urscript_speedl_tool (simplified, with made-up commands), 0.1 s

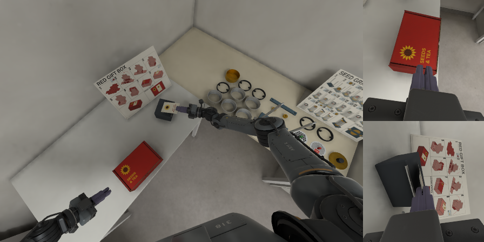R -22 781 387, -95 18 25, -17 -98 4, 0. L -334 683 -76, 48 71 52, 74 -1 -68, 4. Base. Camera 886, 0 93 36, 100 0 0

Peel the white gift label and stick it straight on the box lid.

right: speedl(in_tool([0.005, 0.120, -0.074, 0.00, 0.00, 0.00]), a=5)
right: rq_move(254)
left: speedl(in_tool([0.000, 0.000, 0.000, 0.00, 0.00, 0.00]), a=5)
left: rq_move(235)
set_base([0.000, 0.000, 0.00])
